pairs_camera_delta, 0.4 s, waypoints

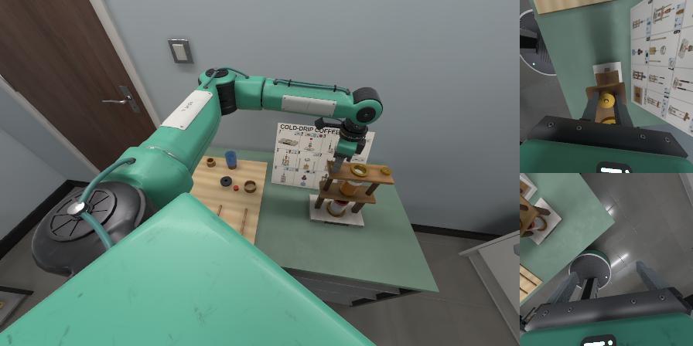R 512 162 290, 0 66 76, 78 47 -41, 110. L 257 -26 597, 0 66 75, 45 -67 59, 28. Base. Head 38 49. Camera 1475, 0 -65 -76

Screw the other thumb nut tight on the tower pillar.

R: position x=+0 y=+0 z=+0 rotation rx=+0.0 ry=+0.1 rz=+0.0 | L: position x=+0 y=+0 z=+0 rotation rx=+0.4 ry=+23.4 rz=+25.9 grip=-28 | base forward=+0 left=+0 turn_left=+0.0
